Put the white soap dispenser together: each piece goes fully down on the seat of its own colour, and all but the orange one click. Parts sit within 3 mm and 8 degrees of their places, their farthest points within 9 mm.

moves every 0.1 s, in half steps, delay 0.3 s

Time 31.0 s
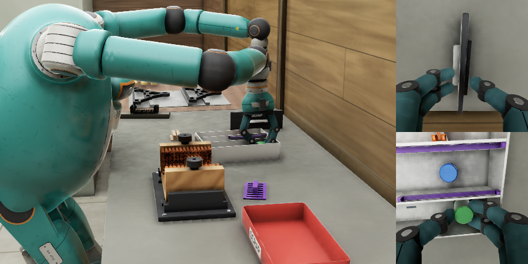C515 R540604621508600499597493523014t500484644i512517646m488514646e507542552 L546591698499600506488494599020t500519645i512482646m488482646e478526724

R499534498
R501534497
hold
R502532499
hold
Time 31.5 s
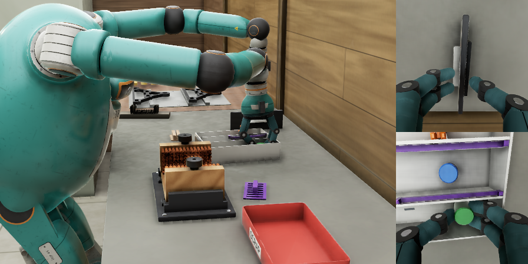C515 R540605621509600500597492523014t500484644i512516645m488514646e507543552 L545591697499600506488494599020t500519645i512482646m488482646e478526724

R500530500t500523489i500482493m500481492
R500522500t500508497i500494498m500493498 L505506502
R500512500t500499500i500501500m500501500 L506516506
R500504500t500498500i500502500m500502500 L506522506
R500496500t500498500i500503500m500502500 L503522503
R500484500 L500520500
R500470500i500501500 L500516500t500497500i500504500m500504500
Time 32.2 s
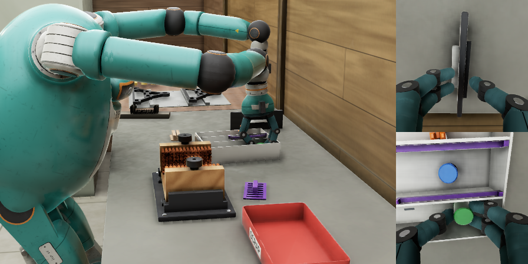C515 R540605621508600500597492523017t500482644i512518645m488516646e507543552 L546594698499600506488494599020t500519645i512482646m488482646e478527724

R499446498 L500510500t500496500i500505500m500505500
R498432494t500496501i500503501m500503500
R496438476500504500500t500498502i500501502m500503501 Lt500496500i500505500m500505500
R494458451500508500500i500500501 Lt500496500i500505500m500505500
R489478425501512502500 Lt500496500i500505500m500505500
